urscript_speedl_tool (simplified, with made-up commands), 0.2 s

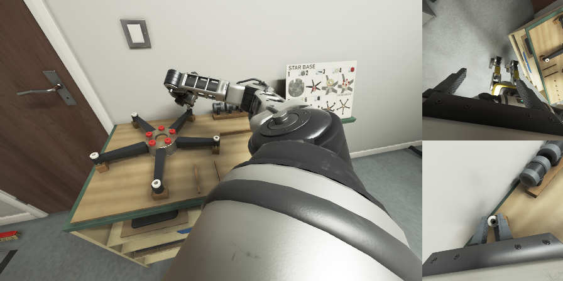R -110 331 647, 9 75 66, 89 24 -40, 22. L -338 -36 -160, 0 100 0, 50 0 87, 110. Base. Head -60 42. Camera 449, 0 67 74, 100 0 0

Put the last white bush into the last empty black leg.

right: speedl(in_tool([0.012, 0.010, 0.018, 0.14, -0.01, 0.11]), a=5)
right: rq_move(255)
left: speedl(in_tool([0.000, 0.000, 0.000, 0.00, 0.00, 0.00]), a=5)
left: rq_move(0)
set_base([0.000, 0.000, 0.00])
set_head([0.00, 0.00])
